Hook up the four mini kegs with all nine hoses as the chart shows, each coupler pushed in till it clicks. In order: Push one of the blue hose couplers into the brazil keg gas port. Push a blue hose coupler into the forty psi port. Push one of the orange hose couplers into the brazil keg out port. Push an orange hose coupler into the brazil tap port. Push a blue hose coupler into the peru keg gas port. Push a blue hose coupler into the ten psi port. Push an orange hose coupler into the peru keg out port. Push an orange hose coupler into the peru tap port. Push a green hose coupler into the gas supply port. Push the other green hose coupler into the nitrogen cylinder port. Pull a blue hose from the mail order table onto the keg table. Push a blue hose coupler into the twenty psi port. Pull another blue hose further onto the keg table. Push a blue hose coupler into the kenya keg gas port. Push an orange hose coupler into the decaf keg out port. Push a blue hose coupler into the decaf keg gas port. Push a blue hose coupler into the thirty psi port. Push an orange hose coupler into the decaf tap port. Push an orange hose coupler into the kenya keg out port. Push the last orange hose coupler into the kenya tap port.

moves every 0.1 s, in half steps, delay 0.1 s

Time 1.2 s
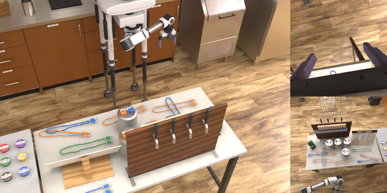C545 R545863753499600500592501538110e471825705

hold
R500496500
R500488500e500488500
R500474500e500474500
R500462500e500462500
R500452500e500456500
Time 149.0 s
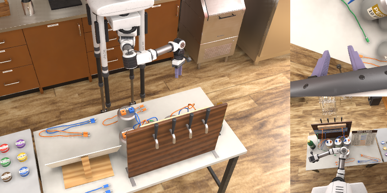C545 R557860657501596472454476415042e480801627

R419608507508454538500
R418606498510454538500
R416604487512454539500
R417602477515456537500
R418598465515460537500
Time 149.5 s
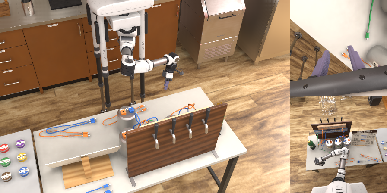C545 R534891658476594477506477403042e474814624

R424590444515466535500
R437576422516474533500
R456552398513486528500e477518500
R474530383508498523500e488510499
R489512376503508518500
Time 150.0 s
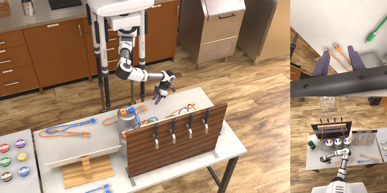C545 R519910642456588481532495405042e469819624

R496502379501512513500
R501500401499510510500
R502496424498508508500
R504496457
hold
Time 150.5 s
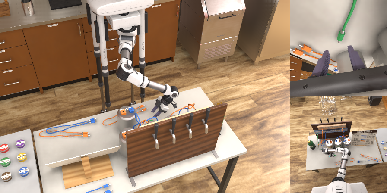C545 R517911614445582487524501403042e471820624

hold
hold
hold
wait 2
R502500501
hold
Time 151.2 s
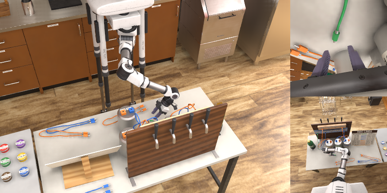C545 R518911613444582486524500403042e471820624

hold
hold
R492522500
R485544500499498502500
R484552500499496502500
R488548499
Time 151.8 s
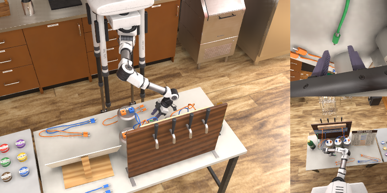C545 R516917613444582486525500403042e472823624

R488542499
R492538500
R494522498
R498508499
hold
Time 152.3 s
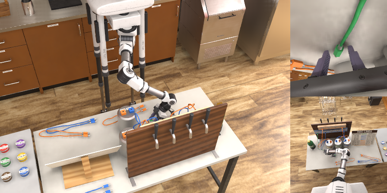C545 R514926612444582485526500403042e472827624

hold
R500500500500500500460
R500500500500500500460
R500500500500500500460
hold
R500500500500500500472
hold
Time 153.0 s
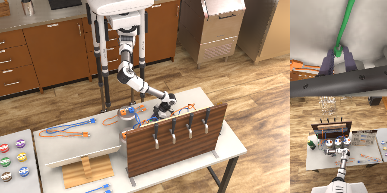C545 R514925612444582485526500403018e472827624

hold
hold
hold
hold
hold
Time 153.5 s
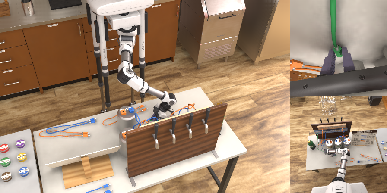C545 R514925612444582485526500403017e472827624

hold
hold
hold
R498464506
R497432520
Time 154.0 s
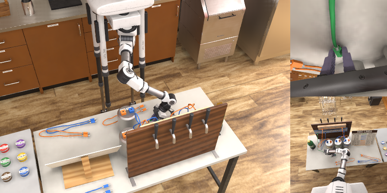C545 R513925612444582485526500403017e471826624

R489432561
R480458602502500499500
R476474624
R479478627501504498500e485500500
R501468623494508490500e504504501
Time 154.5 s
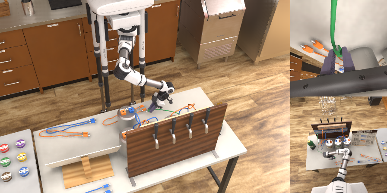C545 R510912634445582485526500403017e466819624

R529450612484512481500e517492499
R559430585474516474500e538476498
R580418557468522466500e560446506
R595412533467524462500e565422512
R601408516466524459500
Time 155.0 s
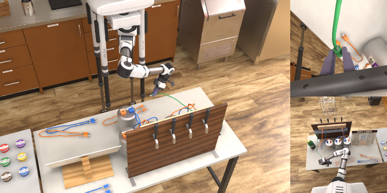C545 R522896656461589474510476403017e476808625

R607408505468524458500
R607410496469526456500
R608412491471526455500
R609412489474526453500
R612414485476524452500
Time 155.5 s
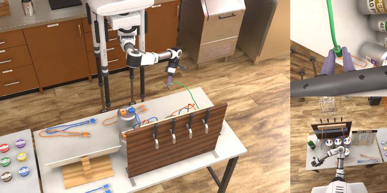C545 R549872656488588454474453416017e489795630

R613416482478524452500e540484513
R613420475482524451500e539496511
R612426469487526451500
R615434459489524451500
R617440452493524452500
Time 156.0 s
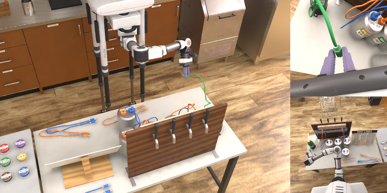C545 R579852649512580441437460434017e499792634

R616452441494522455500
R616466433493522459500
R612482425494520463500
R610494418493518467500
R602508410493516473500
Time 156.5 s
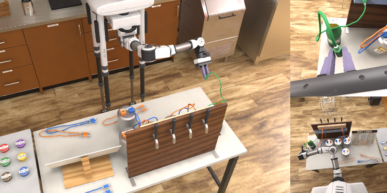C545 R609842633526569433414485451017e512796638

R598516409492516477500
R589524413491514479500
R580526423492512483500e557534533
R558532439493508488500e546530527
R538540459496504491500e533532517
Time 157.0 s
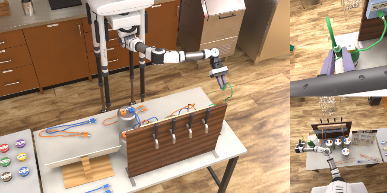C545 R630846613528561426407498463017e525804644

R519552478497502495500e517534507
R507554491e508528502
R501536498
hold
hold
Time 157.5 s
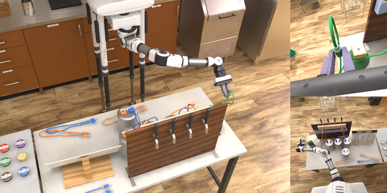C545 R636856608529558424406501465017e529811646

hold
R500500500
hold
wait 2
R486502490
R471502477
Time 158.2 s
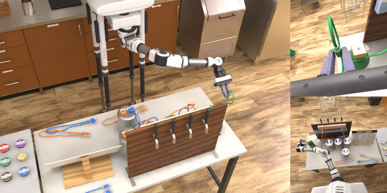C545 R636857608529558424406501465017e529811646

R459504468498500499500
R459504468
R466504474
R474502480
R485502487
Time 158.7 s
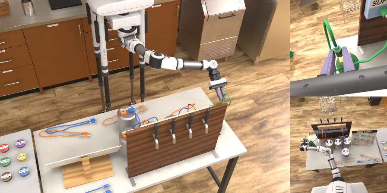C545 R626857600529558424406501465017e520810639

hold
R499504498
R500508500
R500510500
R500510500
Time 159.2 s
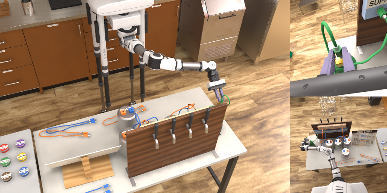C545 R625859599529558424406501465017e519811638

R500510500
R500508500
R500508500
R500506500
hold
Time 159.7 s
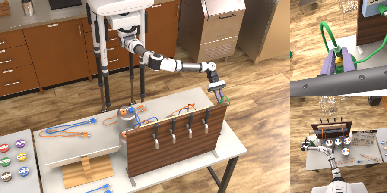C545 R625861599529557424406501465017e519812638

hold
R501510498502500501500
R502516499504500501500
R503522497
R503528497504500501500
R501528496504500501500
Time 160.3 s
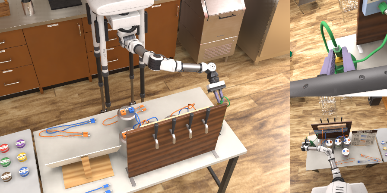C545 R625862599529558424406501465017e519813638

R502532494
R502530494506500502500
R504526495
hold
hold
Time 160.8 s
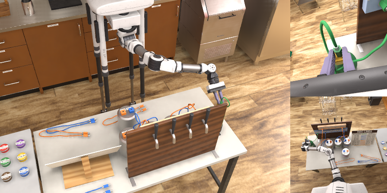C545 R625864599529559424406501465017e520814638

R503514497502500501500
R501508498500498500500
R500502500498498499500
R500498500498500499500
hold
hold
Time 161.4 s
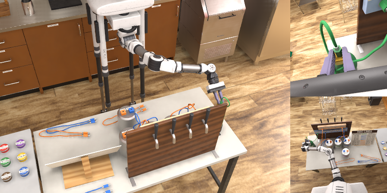C545 R625864599529558424406501465017e519813638

R500496500500500500519
hold
hold
hold
hold
R499502502
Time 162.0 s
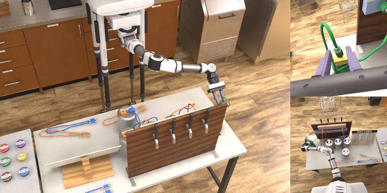C545 R625863599529558424406501465036e519813638

hold
hold
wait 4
R500502500
hold
hold
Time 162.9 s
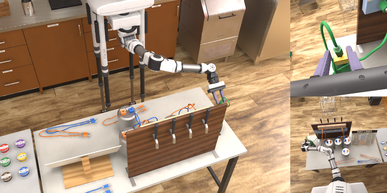C545 R625863600529558424406501465036e519813638

hold
R489474526
R479446554
R478416573501498498500
R480402578503496497500e479432502
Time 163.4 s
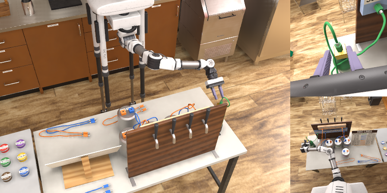C545 R622856607530558424406501465036e517810638

R485390575505494497500e478428506
R483388568507492496500
R460394547507490496500
R431406522505488495500e419478469
R403430490504488495500e391498457
